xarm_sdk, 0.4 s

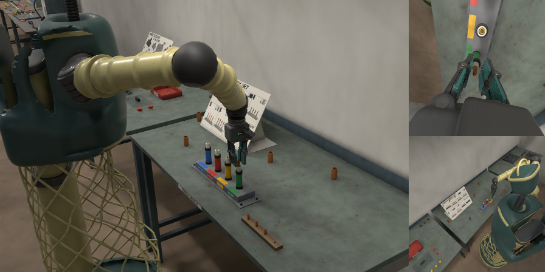R 587 -245 158, 0 0 -100, 98 21 0, 23. Base. Camera 253 -1682 957, 13 89 -43, 98 -17 -5
arm.set_servo_cartesian([587.5, -245.4, 157.6, -179.9, -0.1, 102.2])
arm.set_gripper_position(171)
base.move(0.0, 0.0, 0.0)

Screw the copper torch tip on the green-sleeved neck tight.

arm.set_servo_cartesian([581.3, -249.1, 157.1, -179.9, -0.1, 136.4])
